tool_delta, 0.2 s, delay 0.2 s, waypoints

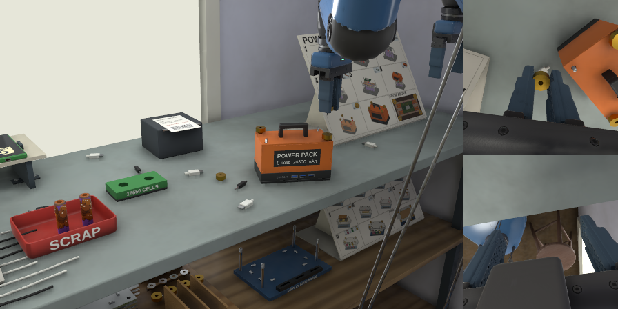R 541 229 1190, 0 100 0, 80 0 60, 94. L 220 281 1043, 0 100 0, -69 0 -73, 19. Base. Camera 417, 0 36 93, 100 0 0

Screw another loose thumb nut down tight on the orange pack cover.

R500500500 L503518492500500406493 B500500500
